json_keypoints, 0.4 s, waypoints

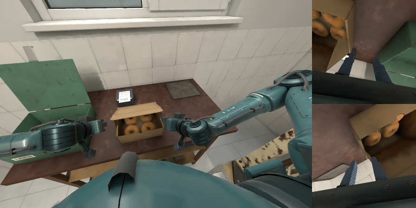R 398 -143 138, 76 20 -62, 0 95 30, 36. L 426 178 152, 66 -6 -75, 1 100 -6, 46. Base. Head -13 45. Camera 108 -18 556, 69 -16 -71, -22 -97 0
{"right": {"points": [306.5, -167.2, 211.5, 398.1, -169.9, 129.2, 397.9, -116.9, 146.0]}, "left": {"points": [347.0, 185.1, 242.0, 426.6, 210.9, 149.9, 425.7, 145.4, 154.2]}, "base": [0.0, 0.0, 0.000], "head": [-0.225, 0.784]}

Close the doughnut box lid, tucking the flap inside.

{"right": {"points": [324.4, -212.5, 219.6, 399.6, -191.3, 123.8, 400.9, -140.3, 154.7]}, "left": {"points": [465.9, 184.8, 286.4, 514.4, 224.9, 171.6, 513.0, 120.8, 182.4]}, "base": [0.0, -0.3, 0.000]}
